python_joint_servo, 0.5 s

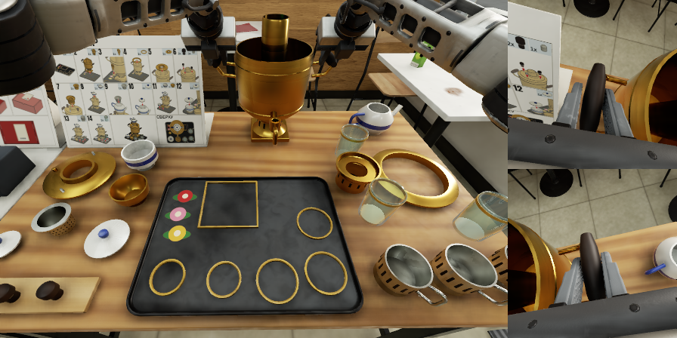R joints 91 21 -75 50 -118 67 30, 726 -196 225, 64 1 -77, 1 -100 0, 24. L joints 104 7 -109 44 -94 57 43, 722 95 226, 64 1 -77, 1 -100 0, 27. Torso joints 347. Base. Head 0 46. Camera 120 0 441, 69 0 -72, 0 -100 0
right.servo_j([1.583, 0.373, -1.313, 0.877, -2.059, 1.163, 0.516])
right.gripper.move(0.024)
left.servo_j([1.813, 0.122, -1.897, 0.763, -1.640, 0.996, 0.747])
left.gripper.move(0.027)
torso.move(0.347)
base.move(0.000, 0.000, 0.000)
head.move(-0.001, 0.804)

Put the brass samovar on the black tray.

right.servo_j([1.607, 0.410, -1.310, 0.970, -2.062, 1.216, 0.562])
right.gripper.move(0.013)
left.servo_j([1.867, 0.177, -1.898, 0.877, -1.650, 1.025, 0.800])
left.gripper.move(0.013)
